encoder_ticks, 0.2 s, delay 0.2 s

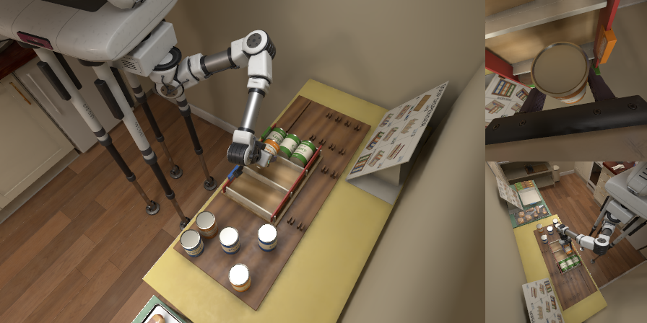R joints -27 114 105 117 86 105 16, 651 -68 138, 12 63 -77, -98 18 -1, 65. Torso joints 678. Base. Camera 905 -682 1093, -28 48 -83, 91 42 -6
1742,3342,3246,3378,3021,3241,2227,65,678,0,0,2048

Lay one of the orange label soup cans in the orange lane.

1755,3324,3275,3380,3043,3225,2216,55,678,0,0,2048
